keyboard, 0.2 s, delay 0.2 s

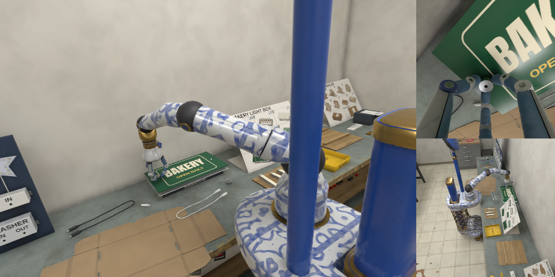R -289 519 921, 0 100 1, 78 0 -63, 26, tips 0 -19 147, 18 11 146, -19 11 147. Base. Camera 594, -4 36 93, 99 10 0

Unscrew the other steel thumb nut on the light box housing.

> q6 x19 thumb 0 6 -4 index -7 -4 -4 middle 9 -5 -5
